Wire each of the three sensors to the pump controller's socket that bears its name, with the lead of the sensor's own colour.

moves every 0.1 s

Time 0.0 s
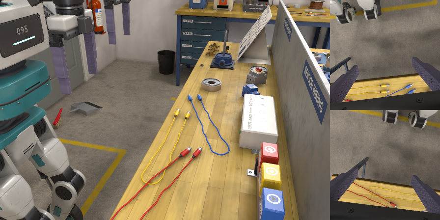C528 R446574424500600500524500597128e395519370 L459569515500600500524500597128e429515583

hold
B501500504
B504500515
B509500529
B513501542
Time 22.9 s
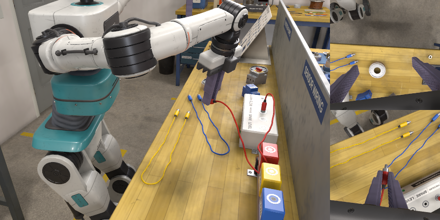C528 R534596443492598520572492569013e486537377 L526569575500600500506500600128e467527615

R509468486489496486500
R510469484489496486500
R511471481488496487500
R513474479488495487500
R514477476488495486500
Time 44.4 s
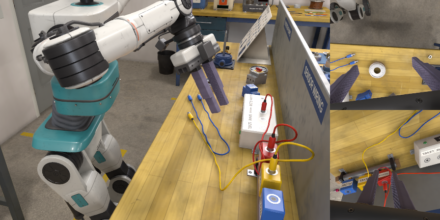C528 R537586414542589483564484575030e466537362 L526569575500600500506500600128e467528615

R494508538513507511500
R495509538514507511500
R496509537514507511500
R495510537514506511500
R495510537514506510500
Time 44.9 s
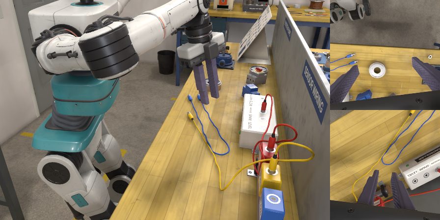C528 R533592435520598503577482561030e478536370 L526569575500600500506500600128e467528615

R496510537513507510500e515504511
R496511537513507511500e514504511
R495512537514507510500
R495513537514507510500
R496513536514507510500
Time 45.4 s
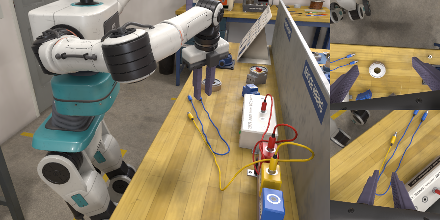C528 R530598456502596526588486545030e486541376 L526569575500600500506500600128e467528615

R496515535513507511500
R496518533513507511500
R496522532514507510500
R496528531514507510500
R497533528513506509500
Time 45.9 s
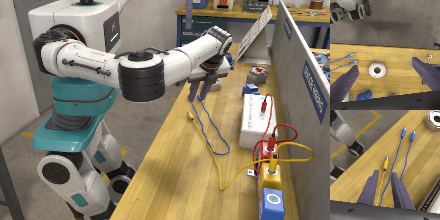C528 R528611474487586550595497530030e491553380 L526569575500600500506500600128e467528615

R498537520509505507500e502523502
R498537511506503504500
R499529504
R500519500
R501509500500501500500
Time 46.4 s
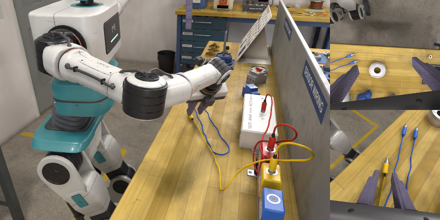C528 R527626478484581557596500527030e491563381 L526569575500600500506500600128e468528614

hold
R500500500
hold
R500500500500500500497
R500500502
R499502505
R498504510
